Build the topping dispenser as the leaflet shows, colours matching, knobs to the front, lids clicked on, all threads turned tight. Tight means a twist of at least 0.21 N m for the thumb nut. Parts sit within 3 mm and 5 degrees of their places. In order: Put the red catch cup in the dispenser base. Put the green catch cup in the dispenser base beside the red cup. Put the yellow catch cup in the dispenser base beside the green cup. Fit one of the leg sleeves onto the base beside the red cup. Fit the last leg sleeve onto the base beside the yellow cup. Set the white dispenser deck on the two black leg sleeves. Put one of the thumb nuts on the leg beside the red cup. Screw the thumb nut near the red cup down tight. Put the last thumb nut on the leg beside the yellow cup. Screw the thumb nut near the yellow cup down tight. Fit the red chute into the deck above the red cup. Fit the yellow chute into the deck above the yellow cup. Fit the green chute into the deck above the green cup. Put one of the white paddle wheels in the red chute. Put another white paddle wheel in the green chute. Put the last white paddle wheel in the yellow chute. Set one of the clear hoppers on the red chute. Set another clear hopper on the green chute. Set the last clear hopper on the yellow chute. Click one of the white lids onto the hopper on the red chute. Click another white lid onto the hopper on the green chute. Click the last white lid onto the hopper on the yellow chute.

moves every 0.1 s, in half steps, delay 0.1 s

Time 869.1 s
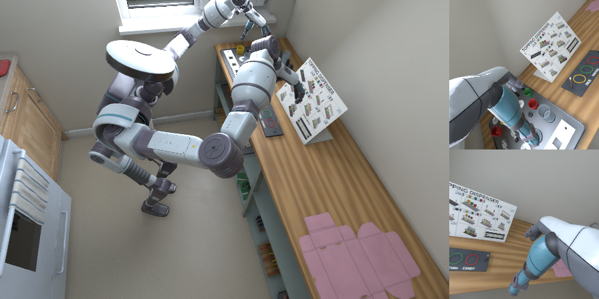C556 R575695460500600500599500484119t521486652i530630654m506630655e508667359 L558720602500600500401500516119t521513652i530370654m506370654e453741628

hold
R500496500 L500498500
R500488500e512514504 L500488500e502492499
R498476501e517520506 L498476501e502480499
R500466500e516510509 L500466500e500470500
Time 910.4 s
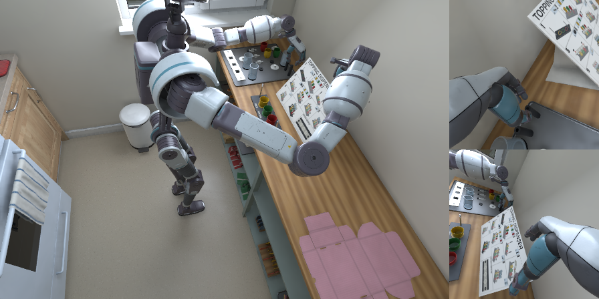C556 R643695483500600500534500594119t521486652i530630654m506630655e582682368 L630759608499600499409500541031t521468653i530417655m506417655e500723599

hold
L499502498502502499500
hold
L500500500500500500500
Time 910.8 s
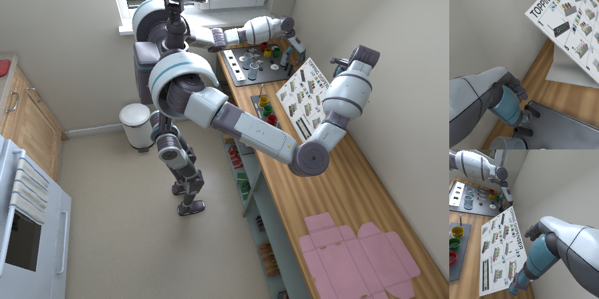C556 R642695483500600500534500594119t521486652i530630654m506630655e582682368 L630760608500600500409500541031t521468653i530417655m506417655e500724598

L500502500
L500510500
L502522499
L503532501
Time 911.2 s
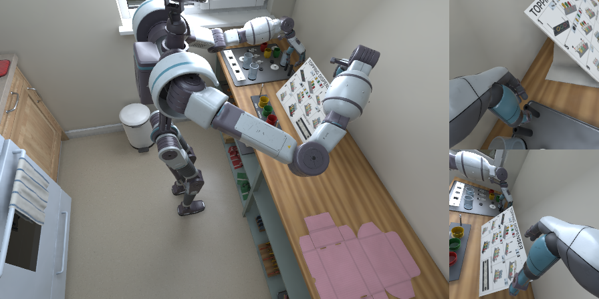C556 R642695483500600500534500594119t521486652i530630654m506630655e582681368 L630761608500600500409500541031t521468653i530417655m506417655e500724598

L503538501
L500536500
L499526498
L500512500
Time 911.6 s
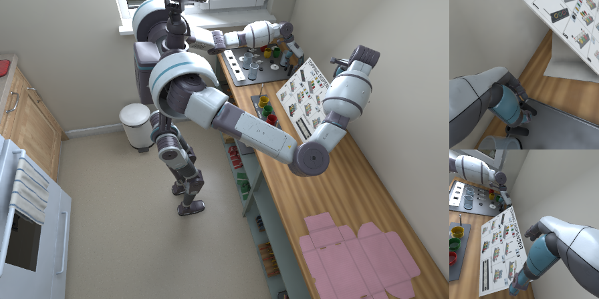C556 R643695483500600500534500594119t521486652i530630654m506630655e582682368 L630769608500600500409500541031t521468653i530417655m506417655e499726597

L500504500
L500502500
Lt500497500i500502500m500502500
Lt500494500i500506500m500505500
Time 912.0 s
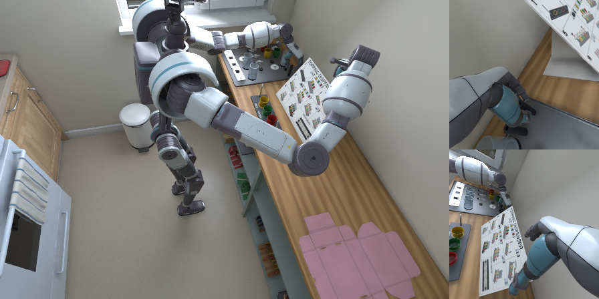C556 R642695483500600500534500594119t521486652i530630654m506630655e582681368 L630770608500600500409500541031t521468653i530417655m506417655e499727596

Lm500505500
Lt500495500i500506500m500505500
Lt500495500i500506500m500505500
Lt500495500i500506500m500505500
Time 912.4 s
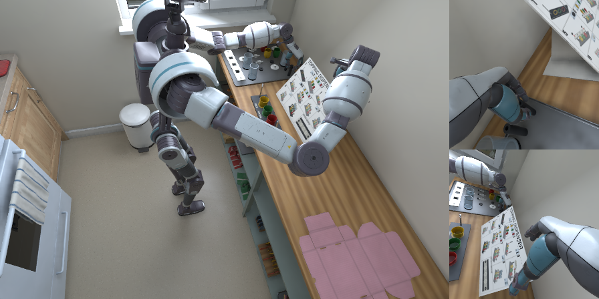C556 R642695483500600500534500594119t521486652i530630654m506630655e582682368 L630770608500600500409500541018t522461654i530424655m506422655e499727596

Lt500495500i500506500m500506500
Lt500500499i500501500m500506500
Lt500496499i500503499m500501499
Lt501488496i500507497m500502498
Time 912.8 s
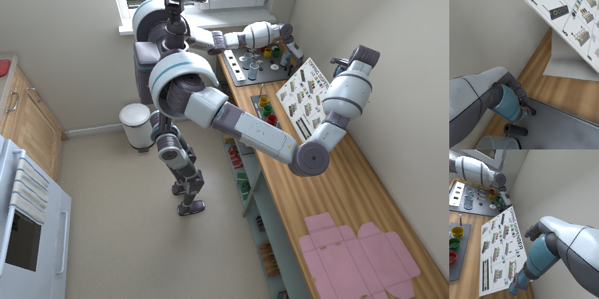C556 R642695483500600500534500594119t521486652i530630654m506630655e582682368 L630770608500600500409500541012t521460654i530428655m506428655e499726596

Lt501484496i500509497m500502498
Lt501486496
L500496500m500504498
L500484500t502488496i499509497
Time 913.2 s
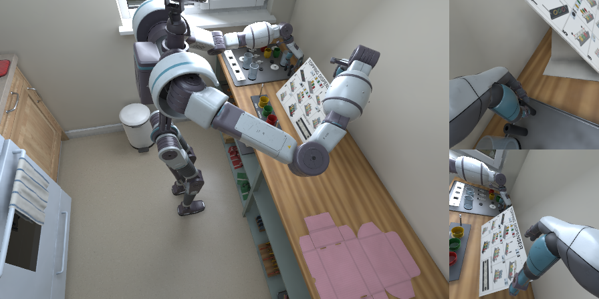C556 R642695483500600500534500594119t521486652i530630654m506630655e582682368 L630770608500600500409500541008t521456653i531428655m505427654e499727596

L500466500
L499444498t503487496i499510496
L499428496
L498412488
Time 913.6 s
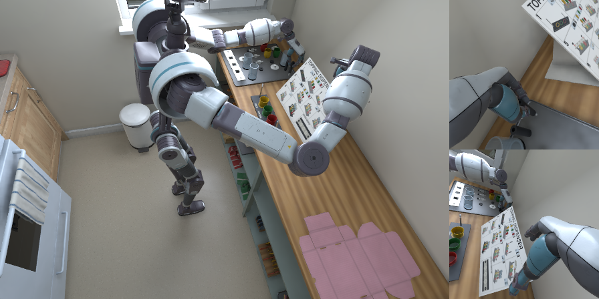C556 R643695483500600500534500594119t521486652i530630654m506630655e582682368 L630761608500600500409500541008t521456653i530429655m505427654e499725598

L492402475500498500500t503486496
L489400459t503485495i499511496m501505498
L483408446498498501500t503483495i499512496
L480420431498498501500
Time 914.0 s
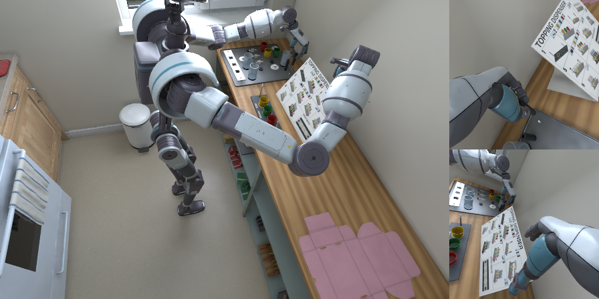C556 R642695483500600500534500594119t521486652i530630654m506630655e582682368 L628741602501600501408500540008t521456653i530429654m506427654e499721601

L476434417
L473448408499498503500
L471458402
L469468398498498501500
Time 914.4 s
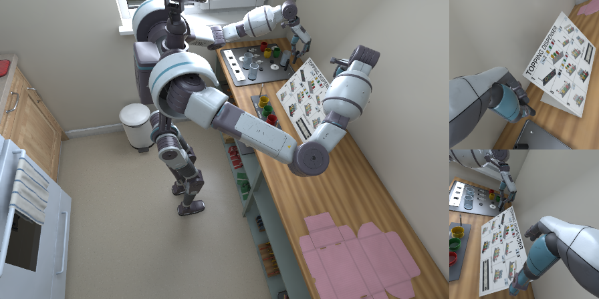C556 R642695483500600500534500594119t521486652i530630654m506630655e582682368 L623727584500600501408500538007t522456653i530429655m506427654e498721601

L468478396
L468488395498498501500
L468492395
L468496395500498500500
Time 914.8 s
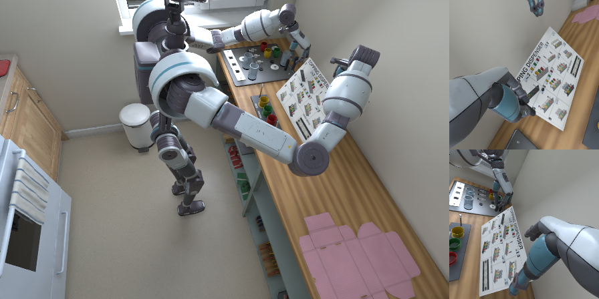C556 R642695483500600500534500594119t521486652i530630654m506630655e582682368 L616723562500600500407500537007t522456653i530429655m506427654e498726598

L468502395
L468506395498498501500
L468506396
L468508395499498503500
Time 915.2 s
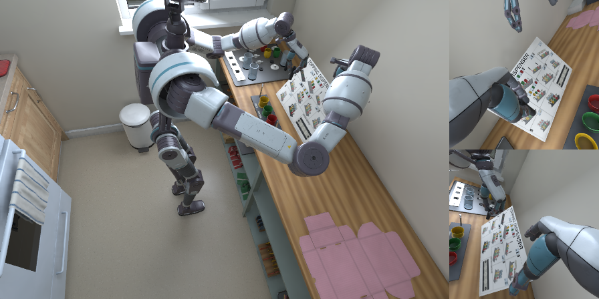C556 R642695483500600500534500594119t521486652i530630654m506630655e582682368 L609723540501600500406500535007t522456653i530429655m506427654e499731593

L468508395
L468508395498498501500
L468508395
L468508395500498500500
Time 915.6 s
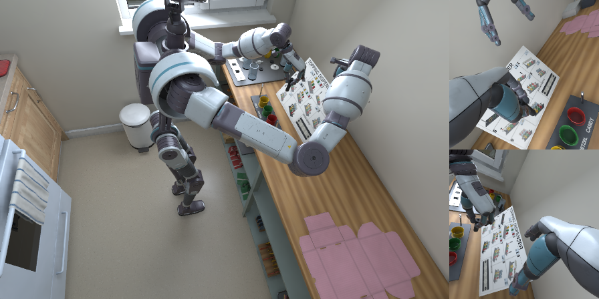C556 R643695483500600500534500594119t521486652i530630654m506630655e582681368 L602725517500600500406500533007t522456653i530429655m506427654e503736584

L466506395
L466510395500498500500
L468514395
L469524398498498501500
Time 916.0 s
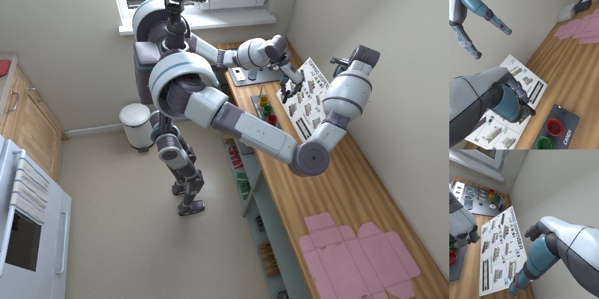C556 R642695483500600500534500594119t521486652i530630654m506630655e582681368 L594727495500600500405500532007t522456653i530429655m506427654e507740573

L471534408e512516459
L480542437e504502494
L490540469500500500500e495498508
L497526493
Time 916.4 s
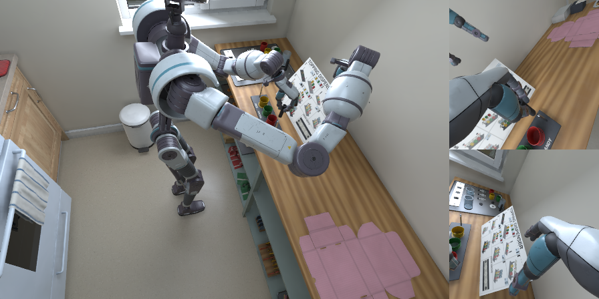C556 R642695483500600500534500594119t521486652i530630654m506630655e582682368 L589735478500600500405500531007t522456653i530429655m506427654e510744565

Lt502487496i499510497
L498502501t502489497i499508497m500504498
hold
L500500500
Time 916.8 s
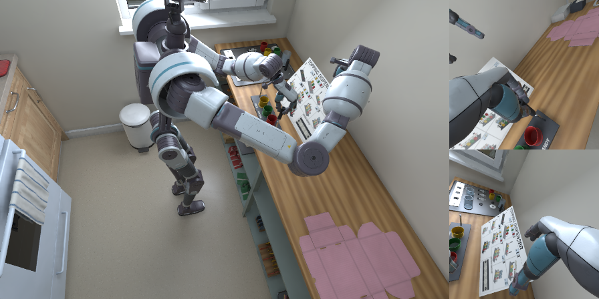C556 R642695483500600500534500594119t521486652i530630654m506630655e582682368 L589737478500600500405500531008t522456653i530429655m505427654e509744566

L498508501497500497500
L494514500495500493500
L494516500
L496514501499500496500
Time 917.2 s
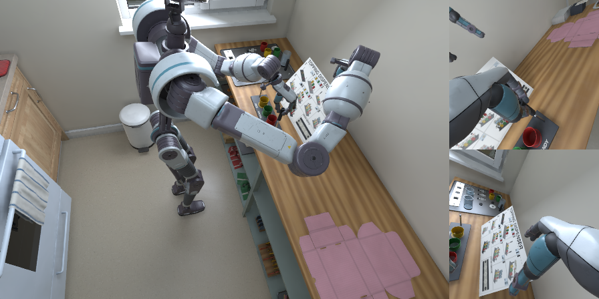C556 R643695483500600500534500594119t521486652i530630654m506630655e582682368 L588739478503600498405503531008t522457653i530429654m505427654e506746567

L500514500
L500516500
hold
L500502500
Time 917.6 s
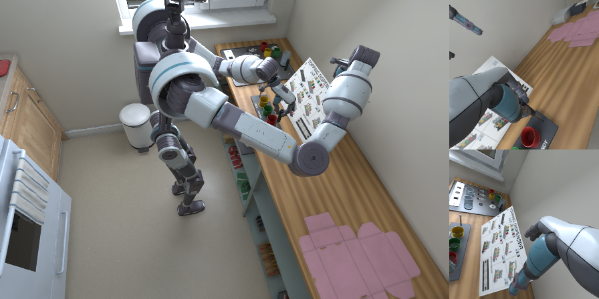C556 R643695483500600500534500594119t521486652i530630654m506630655e582682368 L588742478504600497405504531008t522457653i530429654m505427654e503747568

hold
hold
L500516500
L500534500
L501552502
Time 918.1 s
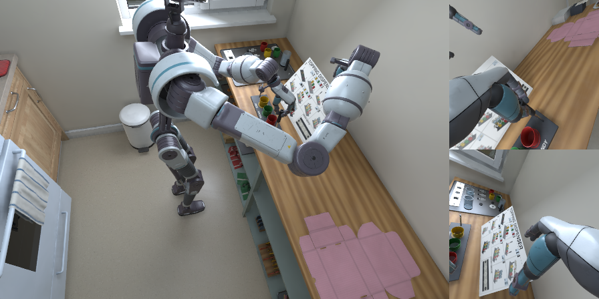C556 R642695483500600500534500594119t521486652i530630654m506630655e582681368 L588743478504600497405504531008t522457653i530429654m505427654e502748568

L501562502501498502500
L500568500
L499568498
L498562501t501488496m501503499
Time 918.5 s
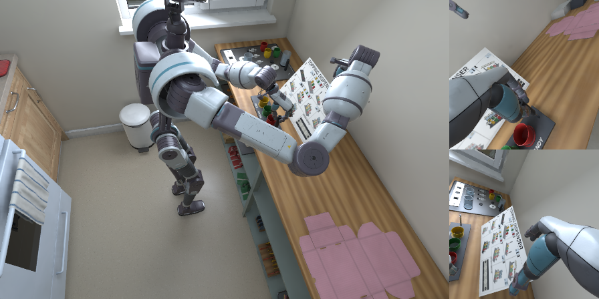C556 R642695483500600500534500594119t521486652i530630654m506630655e582682368 L589755478503600498405503530008t522457653i530429654m505427654e496752568

L498550501500500500500t501487496i500509497m501504499
L500536500t501485495i500511496m501505498e487504505
L500524500t502484495i499512496m501506498
Lt501489497i499508497m501505498
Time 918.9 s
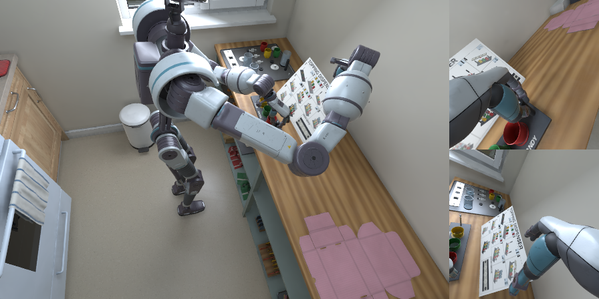C556 R642695483500600500534500594119t521486652i530630654m506630655e582682368 L589766478502600498405503530008t521456653i530429655m506427654e491754568

hold
Li499509497m500505498
Li499508497
Lt501491498i500506498m500503499
Lt501497499i500502499m501501499
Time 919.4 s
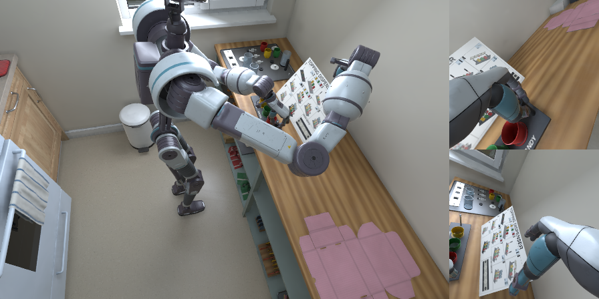C556 R643695483500600500534500594119t521486652i530630654m506630655e582682368 L589767478503600498405503530008t521456653i530429654m505427654e491754568

Lt500501500i501500500m501500500
Li500499500m500499500
Lt500501500m500499500
Lt500501500i499499500m500499500
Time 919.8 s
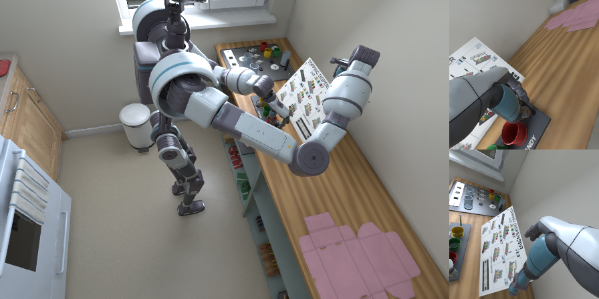C556 R642695483500600500534500594119t521486652i530630654m506630655e582682368 L589767478503600498405503530011t521458653i530427655m506425655e491754568

Lt500503500i499497500m500497500
Lt500507500i500492500m500493500
Lt500507500i500489500m500490500
Li500493500m500494500
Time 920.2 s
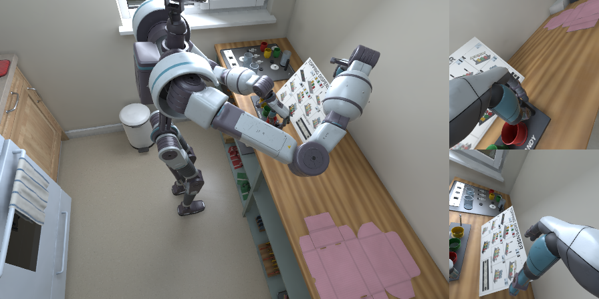C556 R642695483500600500534500594119t521486652i530630654m506630655e582682368 L588767478502600498405503530021t521463653i530422655m506420654e491754568

Lm500499500
Lt501501500i500501500m500502500
L500498500
L500484500
L500464500t500502500i500499500m500499500
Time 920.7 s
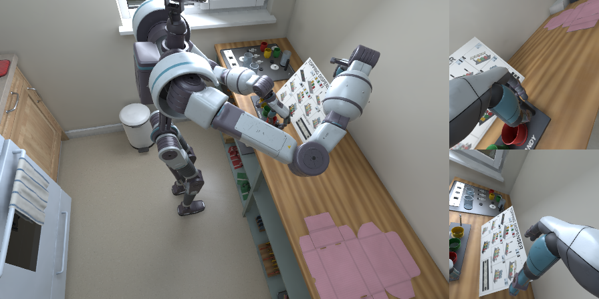C556 R642695483500600500534500594119t521486652i530630654m506630655e582682368 L588767478502600498405503530028t521466653i530418655m506418655e491754568

L500438500
L502422506
L510428537501502502500i500499500
L520444574
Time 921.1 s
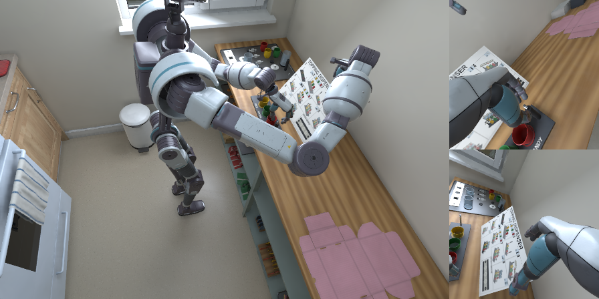C556 R642695483500600500534500594119t521486652i530630654m506630655e582681368 L589753479503600498405503530031t521468653i530417655m506417655e496752568

L526462599501502502500
L529470607
L527474608501502502500
L528472605
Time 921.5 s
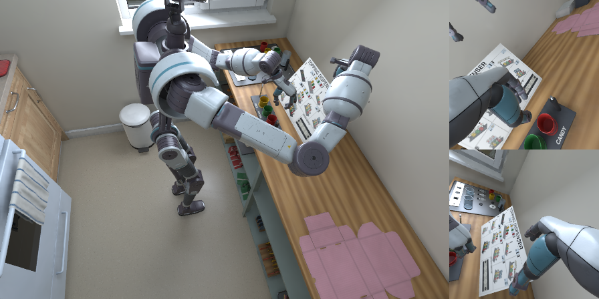C556 R642695483500600500534500594119t521486652i530630654m506630655e582682368 L594745500502600498405502532031t521468653i530416655m506416655e496745579

L528472605500502500500
L528474605500502500500
L529474607500502500500
L529474607502502499500
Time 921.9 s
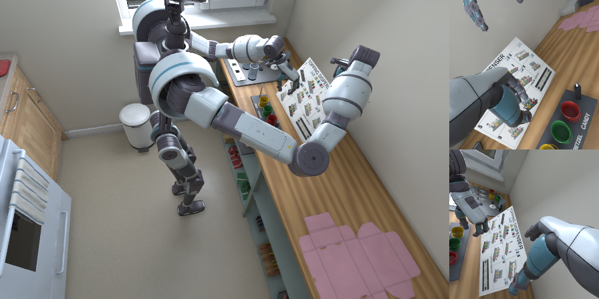C556 R642695483500600500534500594119t521486652i530630654m506630655e582682368 L600740522501600498406502533031t521468653i530416655m506416655e492737591

L528474605
L525474604501502502500
L526472606
L528474605500502500500
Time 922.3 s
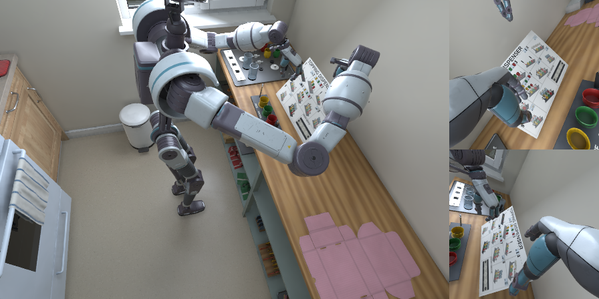C556 R642695483500600500534500594119t521486652i530630654m506630655e582682368 L606734544501600499406501535031t521468653i530416655m506416655e489730600

L529478607502502499500
L529480607502502499500
L529482607
L529486607500502500500
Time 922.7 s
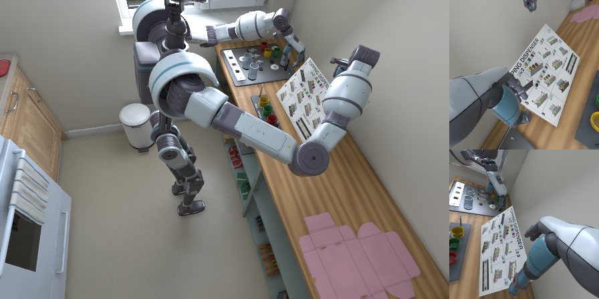C556 R642695483500600500534500594119t521486652i530630654m506630655e582682368 L612729567501600499407501537031t521468653i530416655m506416655e488722607

L527492608
L527496608502502499500
L527504608
L529512607502502499500
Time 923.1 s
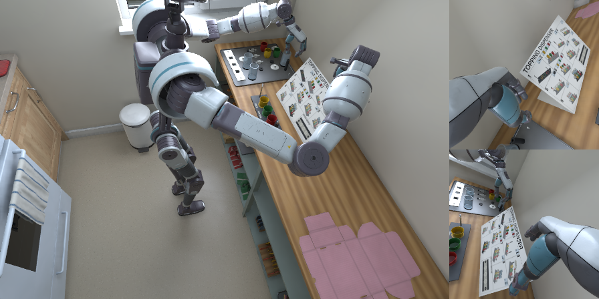C556 R642695483500600500534500594119t521486652i530630654m506630655e582682368 L618728590500600499408501538031t521468653i530416655m506416655e490716610

L527528603503502501500
L525542598
L521562586502502499500
L517578573
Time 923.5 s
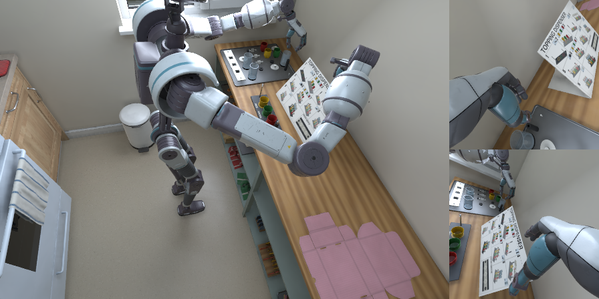C556 R642695483500600500534500594119t521486652i530630654m506630655e582681368 L623735612500600499408500540031t521468653i530416655m506416655e494712610

L514594553504502499500
L509598535504502500500
L505584518
L502560506
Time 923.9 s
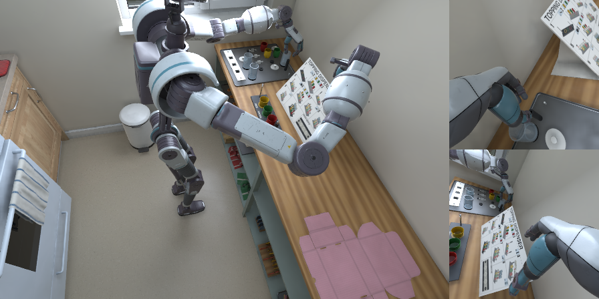C556 R642695483500600500534500594119t521486652i530630654m506630655e582682368 L626754622500600499409500541031t521468653i530416655m506416655e497714607

L500532500
hold
hold
hold
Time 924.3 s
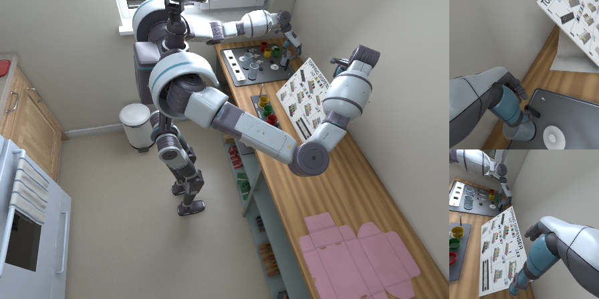C556 R642695483500600500534500594119t521486652i530630654m506630655e582681368 L626759623500600500409500541031t521468653i530416655m506416655e497716606

L502512499
L504524499
L502536499
L500538500
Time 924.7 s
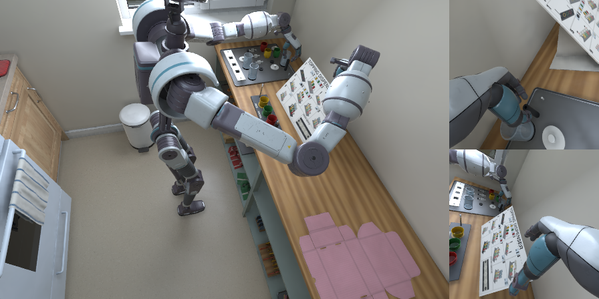C556 R642695483500600500534500594119t521486652i530630654m506630655e582682368 L626763622500600500409500541031t521468653i530416655m506416655e497717605

L498536501
L500528500
L500516500
hold
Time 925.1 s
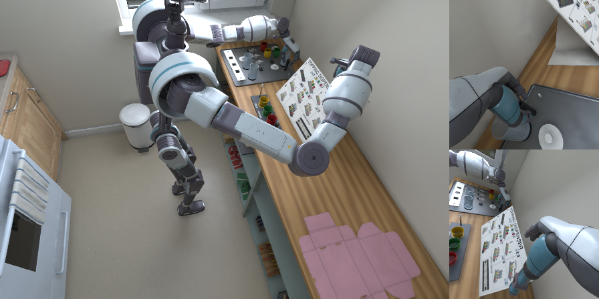C556 R642695483500600500534500594119t521486652i530630654m506630655e582682368 L626769622500600500409500541031t521468653i530416655m506416655e497719603

hold
Lt500498500i500502500m500502500
Lt500495500i500505500m500505500
Lt500495500i500505500m500505500
Lt500495500i500506500m500505500
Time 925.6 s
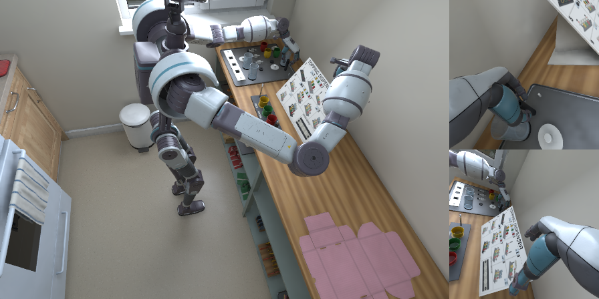C556 R642695483500600500534500594119t521486652i530630654m506630655e582682368 L626770622500600500409500541025t521465653i530419655m506420655e497720603

Lt500496500i500506500m500505500
Lt500496500i500506500m500505500
Lt500496500i500506500m500505500
Lt500496500i500506500m500505500
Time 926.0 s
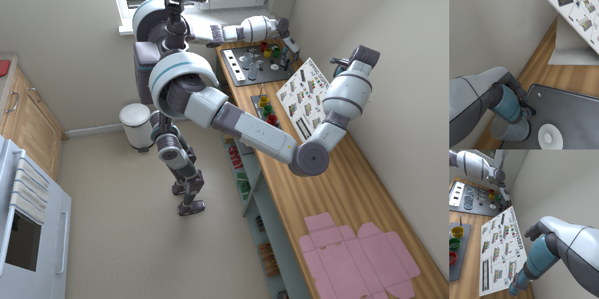C556 R642695483500600500534500594119t521486652i530630654m506630655e582682368 L626770622500600500409500541014t522460653i530426655m506426655e497720603

Lt500499500i500502500m500501500
Lt500493498i500504498m500502499
Lt501486495i500508496m500503497
Lt502481494i500511496m500505497
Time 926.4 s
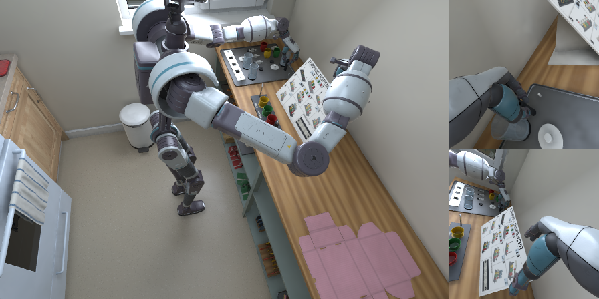C556 R642695483500600500534500594119t521486652i530630654m506630655e582682368 L626770622500600500409500541011t521459653i530429655m506427655e497720603

L500496500t502483494m500506497
L500482500t502484495i499511496
L499466496e494486513
L490452485500502500500m501506498
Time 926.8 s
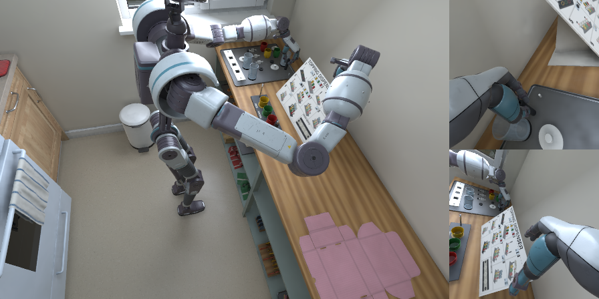C556 R643695483500600500534500594119t521486652i530630654m506630655e582682368 L626767622500600500409500541008t521457653i530429655m505427654e497719604

L476446466
L458452441500504500500
L442460424498504501500
L436464413498506501500
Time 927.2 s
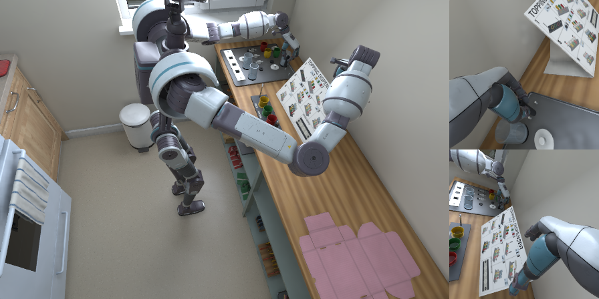C556 R643695483500600500534500594119t521486652i530630654m506630655e582682368 L620757613500600501410500543008t521457653i530429654m506428654e490719608

L436466411498506501500
L437468411498506501500
L437470411498506501500
L437468411
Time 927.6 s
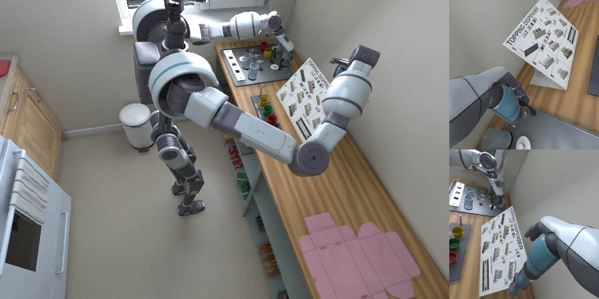C556 R642695483500600500534500594119t521486652i530630654m506630655e582682368 L606750595500600501411500546008t521457653i530429654m506428654e477723612

L437468411496504501500
L436466411496506501500
L436468411498506501500
L436468411498506501500
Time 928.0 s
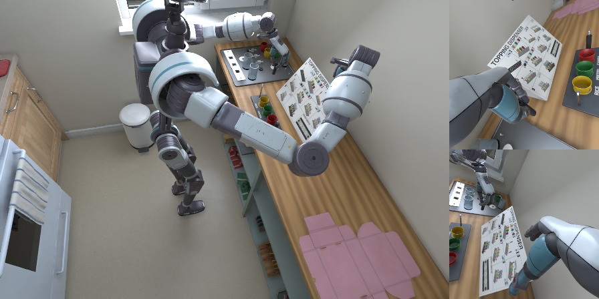C556 R642695483500600500534500594119t521486652i530630654m506630655e582682368 L592743576501600501413500549008t521457653i530429654m506428654e467725614

L437468409499506503500
L437468411499506503500
L441472414
L452486433496504501500
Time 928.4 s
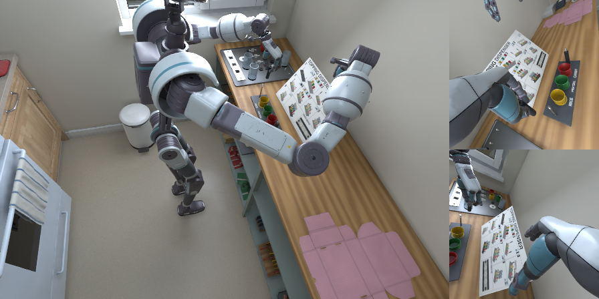C556 R642695483500600500534500594119t521486652i530630654m506630655e582681368 L579737557501600501415500553008t521457653i530429654m506428654e463725614

L467502455t504484495
L483506479
hold
hold
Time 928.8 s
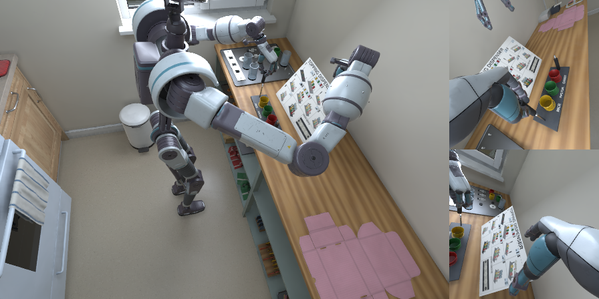C556 R642695483500600500534500594119t521486652i530630654m506630655e582682368 L573736549500600500416500554008t522457653i530429654m506428654e460727614

hold
L502512499499500498500
L502522499500500494500
L500524500
